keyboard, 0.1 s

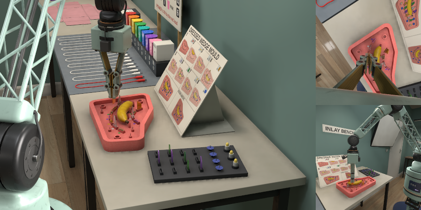R -159 754 1730, 0 100 -1, 94 0 -34, 1. Base. Camera 1653, 0 42 91, 100 0 0

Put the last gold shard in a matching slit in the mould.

> f6 x1
